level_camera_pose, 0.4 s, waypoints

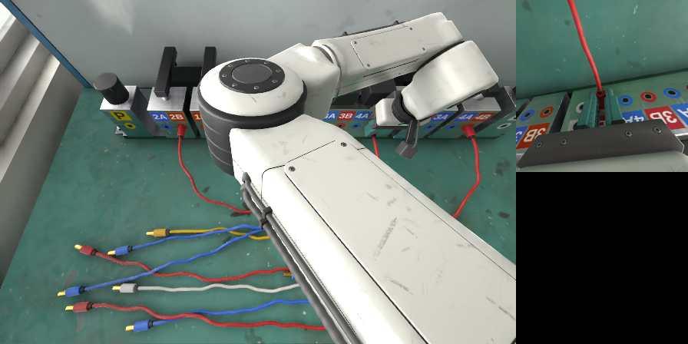R 295 462 310, 0 97 25, -100 0 0, 15. Base. Head 0 67. Camera 543, 0 92 39, 100 0 0
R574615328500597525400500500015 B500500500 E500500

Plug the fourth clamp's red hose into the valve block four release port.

R574615328500597525400500500027
